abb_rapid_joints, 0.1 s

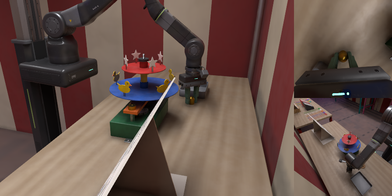R joints -11 71 57 0 52 -129, 706 57 15, 0 0 -100, -65 -76 0, 29. Torso joints 497. Base. Camera 959 -911 426, -40 83 -38, 90 43 -1
MoveAbsJ [-10.8,71.4,56.9,0.0,51.7,-128.7], vmax, fine, tool0;
g_MoveTo 28.6;
Set_torso [497.5];
Set_base [0.0,0.0,0.0];

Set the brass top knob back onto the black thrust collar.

MoveAbsJ [-10.8,70.3,57.1,0.0,52.5,-128.7], vmax, fine, tool0;
g_MoveTo 0.0;
